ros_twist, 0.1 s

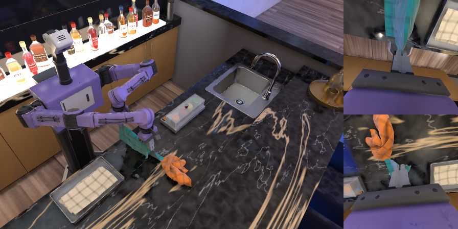R 625 83 213, 22 0 -98, 1 -100 0, 3. L 391 81 211, 0 -1 -100, 1 -100 1, 3. Base. Camera 1121 -455 1261, -40 55 -73, 75 65 8

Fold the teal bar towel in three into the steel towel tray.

right_twist: {linear: {x: -0.017, y: -0.078, z: 0.152}, angular: {x: -0.01, y: -0.04, z: -0.25}}
right_gripper: {position: 0.003}
left_twist: {linear: {x: -0.021, y: -0.013, z: 0.153}, angular: {x: -0.02, y: -0.05, z: -0.31}}
left_gripper: {position: 0.000}
cmd_vel: {linear: {x: 0.000, y: 0.000}, angular: {z: 0.00}}
